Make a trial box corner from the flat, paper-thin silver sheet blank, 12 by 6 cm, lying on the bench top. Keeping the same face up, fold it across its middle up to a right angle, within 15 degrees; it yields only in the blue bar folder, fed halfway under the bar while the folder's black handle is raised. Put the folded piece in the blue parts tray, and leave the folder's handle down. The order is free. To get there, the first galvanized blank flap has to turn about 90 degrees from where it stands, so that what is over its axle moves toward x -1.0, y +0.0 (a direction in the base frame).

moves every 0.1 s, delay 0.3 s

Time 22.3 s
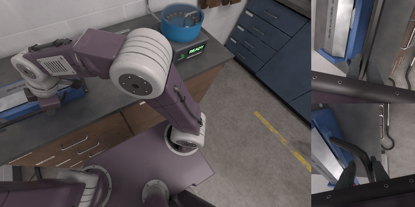C562 R400615306449586501546528416038e496543291 L363616287472579554538561430016e441535240

R507513493502501498500 L507511493
R505509494501500498500 L506509494
R504506497 L505506496
R503502499500500499500 L504503497
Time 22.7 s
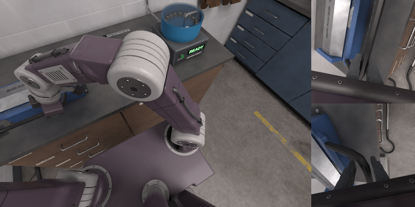C562 R401621303452587503545528415038e495544290 L364619285470578555537562431015e440535240

hold
hold
hold
hold
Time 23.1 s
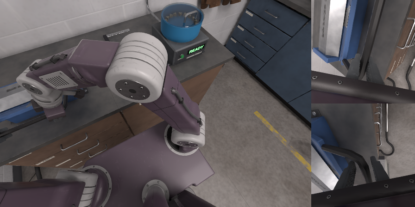C562 R402623302453588503546527415038e494544289 L364621284471579554537562431016e439535240

R502499499
hold
R502498499
hold
L503500499499500500500
hold
L503499499
R500496502500500501500 L503497500
R498492506499500502500 L502493502
R496484510499499504500 L500485506
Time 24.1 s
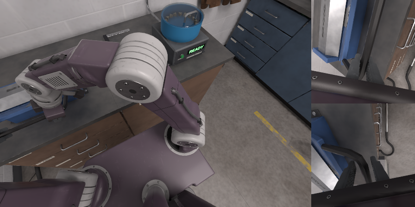C562 R402623302453588503546527416038e494544289 L364621284471579554537562431016e439535240

R493477514499498506500 L497477511
R491472516498498507500 L495472515
R490471519498498507500 L493471518
R488469523498498508500 L491469522
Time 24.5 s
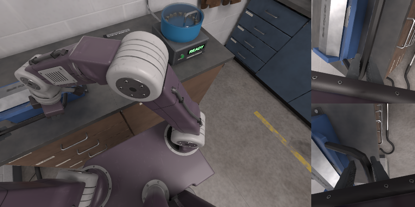C562 R400618305450587502546528416038e496543291 L364618286471580553538560430016e441535240

R486469527498498508500 L489469525
R485472529498498508500 L488472528
R484475531499498508500 L487475530
R483478533499498508500 L486478532
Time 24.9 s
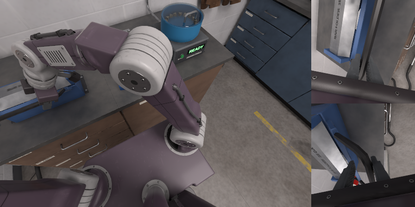C562 R396607312442582497546529416040e496544296 L360607293471580553538560430016e439535242

R483481533498498508500 L485481532
R484486532498498507500 L486485531
R485490530499498506500 L487489529
R486493528500499506500 L489492526
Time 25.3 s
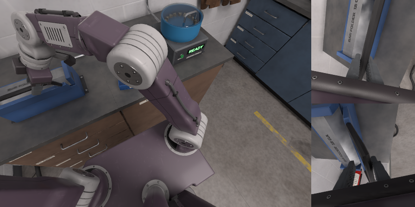C562 R390597322435575493545532417040e491548303 L354599303471580553538560430016e432537246

R488495526500499505500 L490494524
R490498522500499504500 L492496520
R492499518 L494497516
R495501514
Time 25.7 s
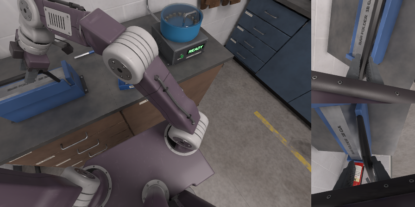C562 R384593331429570489545533417040e487553309 L349595312471580553538560430016e426538250

L498499509
hold
hold
R502504502501501499500 L502501501
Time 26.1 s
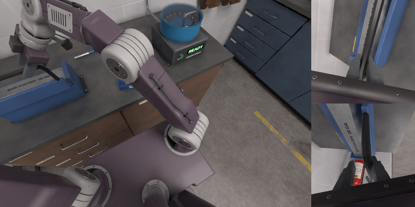C562 R383592334428568488545533417040e486554311 L348594315471580553538560430016e424539251

R508508492502501497500 L507503493
R516514476502502495500 L515509479
R524518462503503492500 L522515466
R528522457503503490500 L526524459
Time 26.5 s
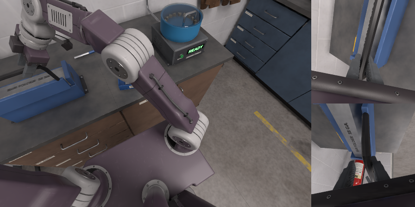C562 R384593332428569489545534417038e488552307 L348594313470579554537562431016e427538249

R527527459503503490500 L525530460
R523533465503503490500 L522535465
R520538471503503489500 L519538470
R518542476503503489500 L516550476
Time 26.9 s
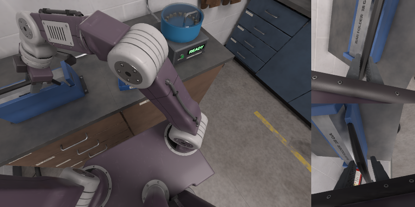C562 R393602317436577495545532416038e496544296 L356600299469578555537563432016e438535242

R515545479503503489500 L515548478
R512548484502503489500 L511549483
R510549490502503489500 L509550489
R508545494502503490500 L506549493
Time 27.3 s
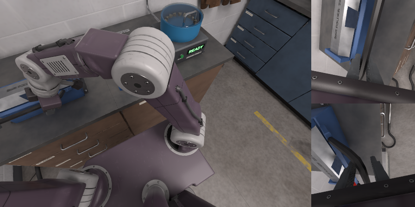C562 R400618304448585502545530416038e494543291 L362617287469577555537563432015e438535241

R505540498502502491500 L504545497
R503532501502501493500 L503537499
R502525502502501495500 L502529501
R502516501501501497500 L502519500
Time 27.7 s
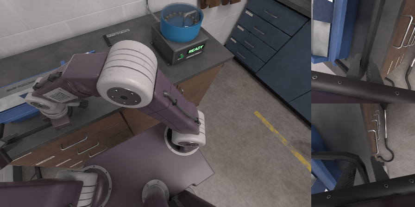C562 R404639299462592507546526415038e486548288 L365636281469578555537563432016e428537241

R502509501 L502511500
R501504501500500499500 L503506499
hold
hold
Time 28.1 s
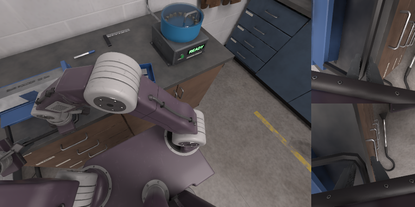C562 R405648299468594510546524415038e482552288 L365646281470578555537562431016e421539241

hold
hold
hold
hold
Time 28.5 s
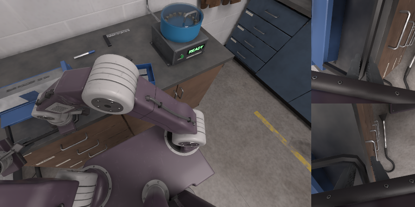C562 R405649299469595510546524415038e481553288 L365646281470578554537562431016e420540241

R499499501
hold
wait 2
R502494499 L502513500499500499534
R505487499
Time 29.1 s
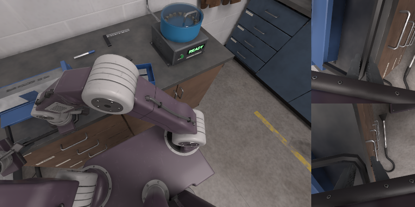C562 R404649299469595510546524415038e481553288 L365646281470579554537562431016e420539241

R509478499500501499500 L500509502
R517469501499502498500
R530465506498504495500 L502498500500500501500
R541467513496507491500 L503497499
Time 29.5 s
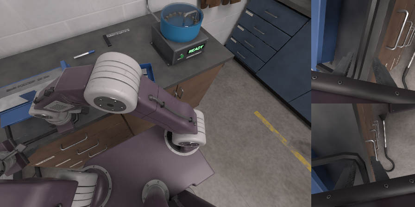C562 R407644299469595510546524415038e485550287 L366650282471579554538561430050e418541242

R550471520494511487500 L503494497
R556474525493513485500 L504489495
R561475528493516486500 L506480493
R563474529494519488500 L507470494500501500500
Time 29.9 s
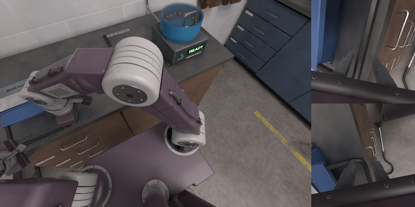C562 R422630304481598507539514409038e495543289 L366648281470579554537561430050e419540242

R565473531497523492500 L507462502499503501500
R565473532500526496500 L505459512497507502507
R566473534501529498500 L503463524493516504500
R565472534501530499500 L502470533489525506514
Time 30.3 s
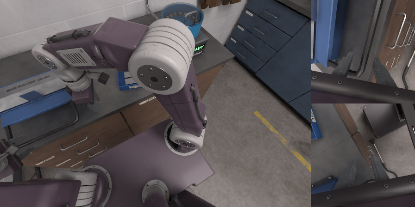C562 R448619316496600501514502401038e508538291 L368637279471579554536561430050e432536240

R564472534502530500500 L501477539485533508500
R564472534502529500500 L501482541483538510507
R565472534502529499500 L501484541483540510500
R566472535502530499500 L501484540483541510508
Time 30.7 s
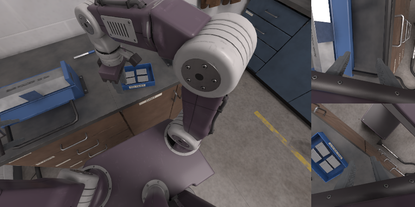C562 R474607330496600504472502404038e525535286 L369624292482585549504550414064e435536242

R566472535502530499500 L500484540483541511500
R565473534502529499500 L499485540483540511506
R560475531502527499500 L499490536485536509500
R553478527502524499500 L498496530488530508500
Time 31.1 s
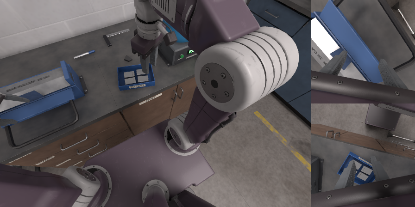C562 R502595344496600507435503424038e529535281 L369617309493595532446523419079e425539253

R540484520502518499500 L498506522492521506500
R527489512502512499500 L498515514496512503500
R514494506501506499500 L498521507499505501500
L498521503
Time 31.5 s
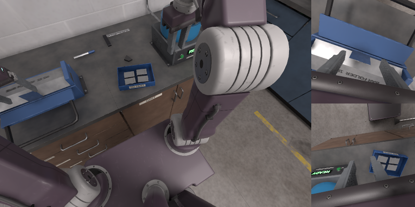C562 R523586354498600510413503450038e527535286 L368615322492598516414501449085e418546265

L499516501
R501500499 L499510501
L500505500
hold
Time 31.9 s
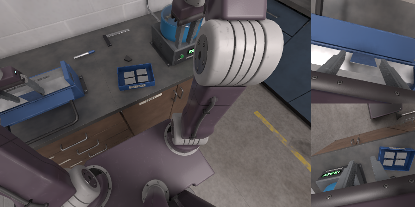C562 R526584356499599510411504455038e528535289 L368624325492599515412500453085e417548269

hold
hold
hold
hold
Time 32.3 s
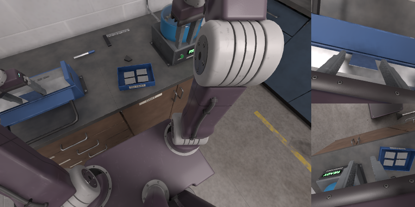C562 R527584356499599510411504455038e528535288 L368625325492598515412500452085e416548269

L500499499
L500499498
hold
hold
hold
L500500499500500500467
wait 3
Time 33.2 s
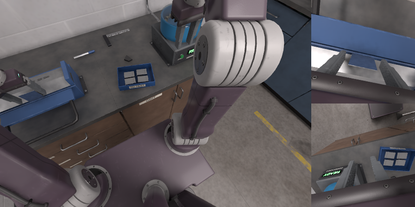C562 R527585356499599510411504455038e528535288 L367625324492598515412500452085e416548269

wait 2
L501499498
L503498496
L506498491
L509498483
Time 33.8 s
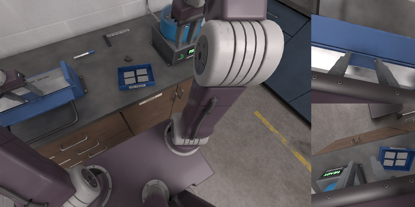C562 R527585356499599510411504455038e528535288 L367625324492598515412500452059e417548268

L513497476
L516496472
L520493475499500500500
L525487483
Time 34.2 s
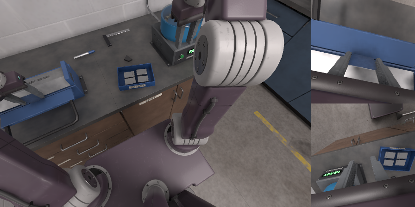C562 R527585356499599510411504455038e528535288 L370625319491598516412500452059e421544263

L530482497
R501500499 L539482510
L547486521
L552493528
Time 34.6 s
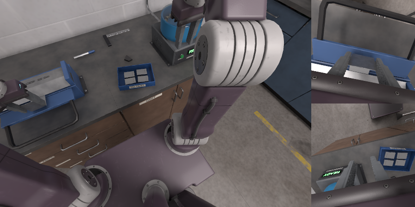C562 R527584356499599510411504455038e528535289 L379621311491598515412499452059e430539256

R500499500500501500500 L556499531
L558502532
R500500499500500500500 L558502532501502498500
L558502533501504499500
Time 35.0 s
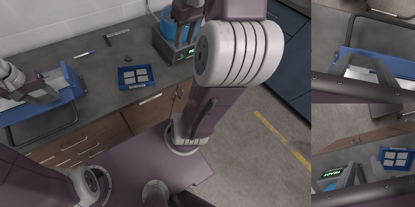C562 R526585356499599511411504455038e527535288 L399617320490599514412498452059e436538256

L558501535501506499500
L558501536501508498500
L557502536501510498500
L557502536501510499500
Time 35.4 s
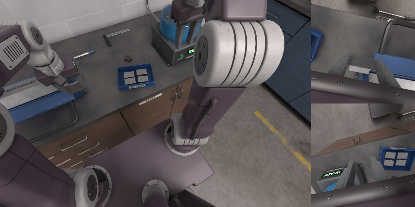C562 R526585356500599511411505455038e527535288 L423618334491598515411498455059e441540264

L557502536501509499500
L557502536501509499500
L555504534501509499500
L551507532501509499500
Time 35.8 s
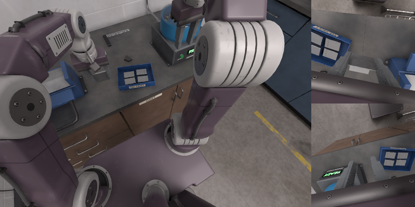C562 R526585356500599511411505455038e527535288 L447619349493599515406499467059e448546277

L540513525501507499500
L526522516501505499500
L514524508
L506520503
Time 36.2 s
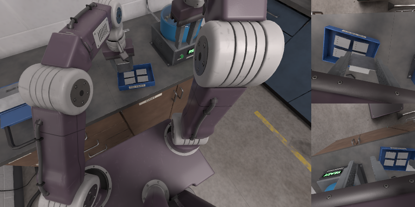C562 R526585356500599511411504455038e527535288 L469621363495599516402499479059e458560291

L501513500
hold
hold
hold
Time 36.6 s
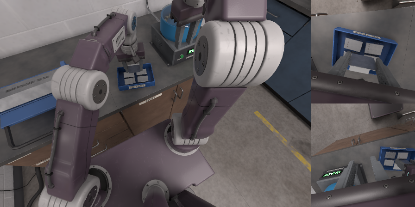C562 R526585356500599510411504455038e527535288 L474631366497599516402499482059e460563293

hold
hold
L499499499
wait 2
L499505498
L499512498
L499519498
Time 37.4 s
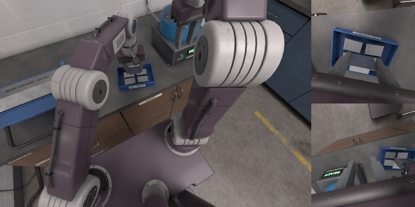C562 R526585356500599510411504455038e527535288 L474631366497599517402500482059e460563293

L499524498
L499522497
L499515498
L499509498
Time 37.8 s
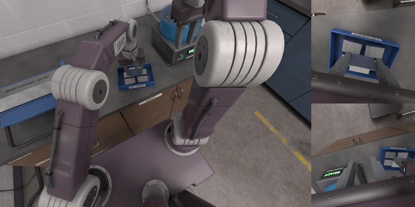C562 R526585356500599510411504455038e527535288 L474638366497599517402500482059e460563293

L499505498
hold
hold
L500500499500500500521
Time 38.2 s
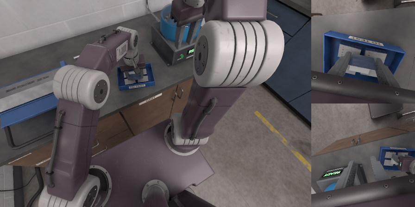C562 R526585356500599510411504455038e527535288 L473644365497599517402500482059e460563294

hold
hold
hold
L499498499
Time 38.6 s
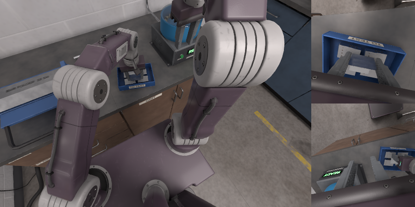C562 R526585356500599510411504455038e527535288 L474645365497598517402500482062e460563294

L499495498
L500490497
L500481496
L501471495
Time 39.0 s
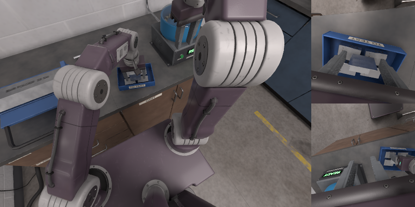C562 R526585356500599510411504455038e527535288 L474644365497599517402500482080e460563294

L501462492
L501456491
L501453491
L501456491
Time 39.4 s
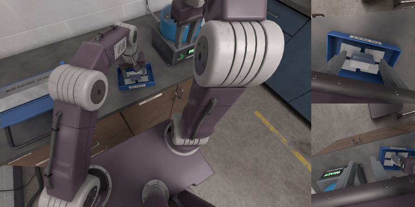C562 R526585356500599510411504455038e527535288 L474635364497598517402500482080e459559290

L500466493
L500478496
L500490497
hold
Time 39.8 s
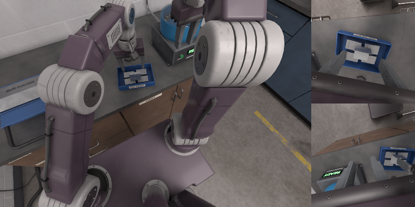C562 R526585356499599510411504455038e527535288 L475616361497598517402500482080e459557288

hold
hold
L499499499
hold
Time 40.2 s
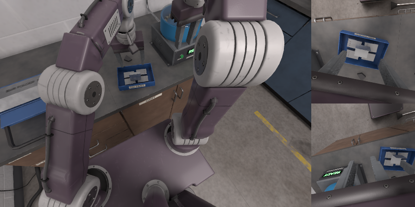C562 R526585356499599510411504455038e527535288 L475613360497599517402500482080e459557288

hold
hold
hold
hold
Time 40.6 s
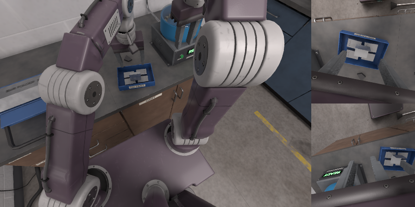C562 R526585356499599510411504455038e527535288 L475613360497599517402500482080e459557289

hold
hold
hold
hold
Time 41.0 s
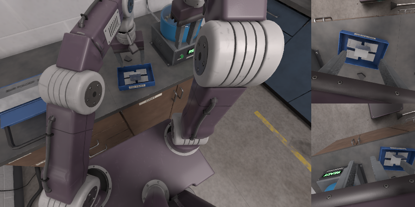C562 R526585356499599510411504455038e527535288 L475613360497599517402500482080e459557288

done
